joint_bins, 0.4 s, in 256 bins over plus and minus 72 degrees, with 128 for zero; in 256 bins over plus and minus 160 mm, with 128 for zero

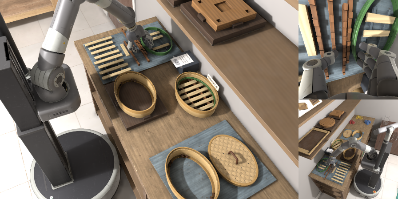R joints -42 40 -13 102 -9 25 26, 623 297 867, 33 2 -94, 94 6 33, 60, tips 0 -42 176, 30 40 178, 0 40 178, -30 40 178. Torso joints 752. Base. Camera 148 -1014 2134, 23 57 -79, 93 -37 0

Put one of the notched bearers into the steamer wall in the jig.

127 124 128 125 126 138 125 99 128 128 128 128 128 128 128 128 128 128 128 128 128 128 128 128
